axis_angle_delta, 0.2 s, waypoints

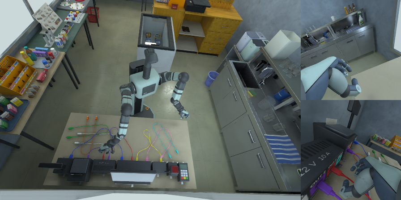R 440 -586 57, 36 -24 -90, -57 -82 0, 19, tips 14 17 90, 14 59 92, 6 37 62, -8 34 55. L 501 230 125, 42 -14 -90, -31 -95 1, 13, tips 14 -21 90, 15 -56 91, 6 -36 62, -8 -34 55. Base. Camera 794 -494 1336, -43 35 -83, 48 87 12

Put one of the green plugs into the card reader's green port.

right position: -1.2 2.1 2.9; rotation: 0.04 0.04 1.00 1.5; gripper: 2.0; thumb: -0.1 -0.1 0.1; index: -0.1 0.3 0.0; middle: -0.1 0.0 0.0; ring: 0.0 0.0 -0.1
left position: 2.4 -4.7 -0.4; rotation: -0.05 -0.06 -1.00 11.0; gripper: 1.0; thumb: 0.0 -0.3 0.0; index: 0.0 0.2 0.0; middle: 0.0 0.0 -0.1; ring: 0.0 0.0 -0.1
base: 0.0 0.0 0.0
